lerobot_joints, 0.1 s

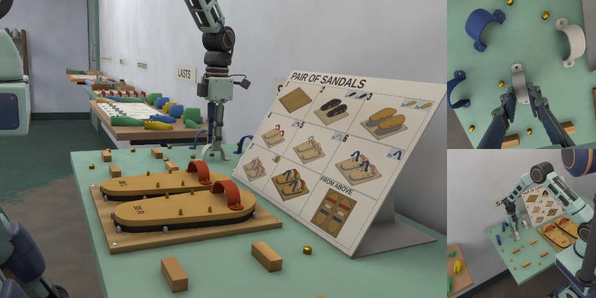R joints -12 51 9 88 -11 41 28, 556 178 47, 0 0 -100, -3 -100 0, 23. Torso joints 398. Base. Camera 122 -788 283, 42 88 -23, 91 -42 5
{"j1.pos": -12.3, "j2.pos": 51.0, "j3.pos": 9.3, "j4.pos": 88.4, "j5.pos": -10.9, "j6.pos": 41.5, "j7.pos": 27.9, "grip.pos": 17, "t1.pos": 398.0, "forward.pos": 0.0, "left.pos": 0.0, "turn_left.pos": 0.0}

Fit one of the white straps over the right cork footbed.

{"j1.pos": -12.1, "j2.pos": 49.6, "j3.pos": 8.9, "j4.pos": 90.3, "j5.pos": -10.4, "j6.pos": 40.8, "j7.pos": 29.1, "grip.pos": 13, "t1.pos": 398.1, "forward.pos": 0.0, "left.pos": 0.0, "turn_left.pos": 0.0}
